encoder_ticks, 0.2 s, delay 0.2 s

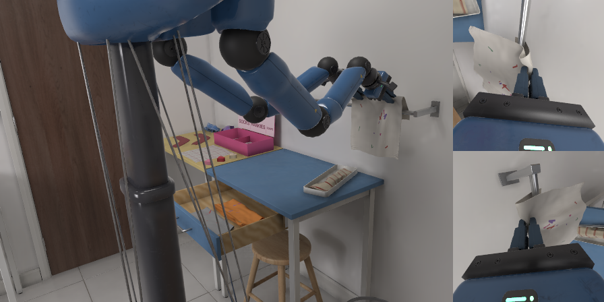R joints -15 45 74 -13 -66 -76, 820 -65 1182, 82 0 -58, -58 0 -82, 9. L joints -14 45 75 -13 -66 -77, 820 73 1181, 82 0 -58, 58 0 82, 10. Torso joints 756. Base. Camera -399 -924 1431, 48 83 -29, 85 -52 -7
1877,2559,2892,1899,1299,1188,9,1885,2554,2900,1903,1297,1177,10,756,0,0,2048

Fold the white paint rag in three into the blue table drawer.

1875,2584,2939,1905,1213,1169,8,1884,2584,2943,1910,1208,1159,7,756,0,0,2048
